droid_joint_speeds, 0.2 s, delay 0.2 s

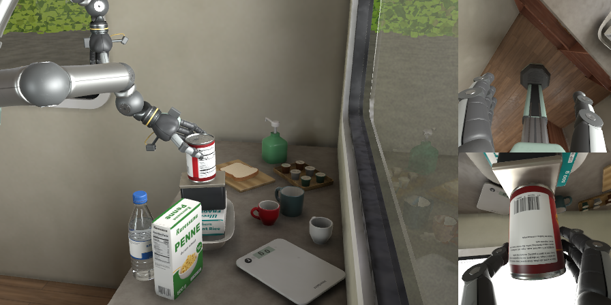R joints 118 64 -120 117 -67 -45 74, 632 -426 1219, 73 -37 -57, 46 89 1, 76, tips 0 -46 145, 23 47 147, 0 47 146, -23 44 147. L joints 150 12 -124 103 -58 53 -91, 466 43 1348, 0 0 -100, 0 -100 0, 126, tips 0 76 145, 23 -74 147, 0 -74 147, -23 -74 147. Torso joints 888. Camera 172 -1620 1715, 39 84 -37, 91 -42 0

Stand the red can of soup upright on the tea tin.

[0.00, 0.00, 0.00, 0.00, 0.00, 0.00, 0.00, 0.38, 0.000, -0.025, 0.000, 0.000, 0.015, 0.000, 0.000, 0.015, 0.000, 0.000, 0.015, 0.000, 0.00, 0.00, 0.00, 0.00, 0.00, 0.00, 0.00, 0.00, 0.000, 0.000, 0.000, 0.000, 0.000, 0.000, 0.000, 0.000, 0.000, 0.000, 0.000, 0.000, 0.000]
